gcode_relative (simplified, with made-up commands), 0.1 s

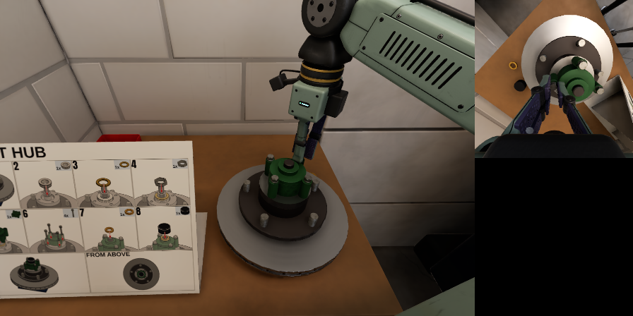R 602 -102 208, 0 0 -100, -82 57 0, 12. Base. Camera 241 6 488, 76 5 -64, 7 -100 0

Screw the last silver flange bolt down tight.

G91 G1 X0.0 Y0.0 Z0.0 A0.0 B0.0 C10.8 S21.7
